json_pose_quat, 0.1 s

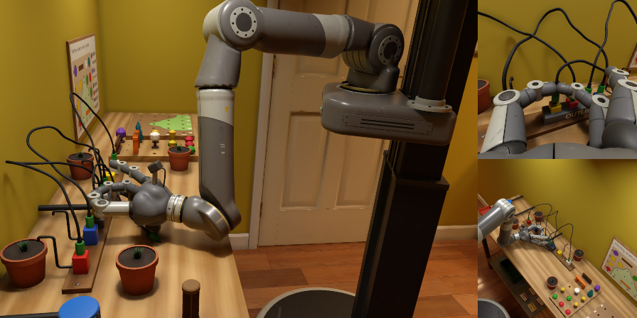R 634 353 89, 100 1 6, 1 -100 0, 0, tips 0 -13 159, 30 96 176, 0 8 162, -30 95 176. Camera 190 1060 481, 17 -92 -35, -98 -20 6
{"arm": {"position": [0.634, 0.353, 0.089], "rotation": [0.005, -0.686, -0.004, -0.727], "gripper": 0.000, "thumb": [0.000, -0.013, 0.159], "index": [0.030, 0.096, 0.176], "middle": [0.000, 0.008, 0.162], "ring": [-0.030, 0.095, 0.176]}}

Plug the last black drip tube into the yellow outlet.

{"arm": {"position": [0.632, 0.353, 0.082], "rotation": [0.005, -0.688, -0.005, -0.726], "thumb": [0.000, 0.012, 0.139], "middle": [0.000, -0.031, 0.127], "ring": [-0.030, 0.095, 0.177]}}
